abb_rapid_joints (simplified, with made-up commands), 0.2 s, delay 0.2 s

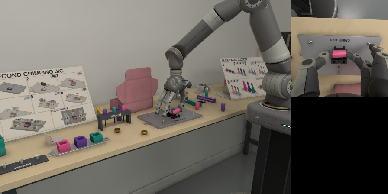R joints 20 23 -40 115 5 59 -85, 339 -370 909, 0 4 -100, 100 -3 0, 38, tips 0 -32 176, 30 98 175, 0 29 177, -30 95 176. Torso joints 690. Base. Camera 1120 454 1283, -56 -78 -27, -81 58 0
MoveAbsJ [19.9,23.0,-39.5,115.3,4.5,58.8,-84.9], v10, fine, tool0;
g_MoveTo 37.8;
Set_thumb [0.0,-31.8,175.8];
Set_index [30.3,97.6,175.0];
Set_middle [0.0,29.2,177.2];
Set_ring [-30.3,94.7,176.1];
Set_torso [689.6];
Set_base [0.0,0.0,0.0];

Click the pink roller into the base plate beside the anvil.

MoveAbsJ [20.2,25.0,-39.7,116.0,8.0,57.0,-87.5], v40, fine, tool0;
g_MoveTo 23.2;
Set_thumb [0.0,12.5,153.1];
Set_index [30.3,95.2,176.4];
Set_middle [0.0,-32.0,139.3];
Set_ring [-30.3,94.4,176.2];
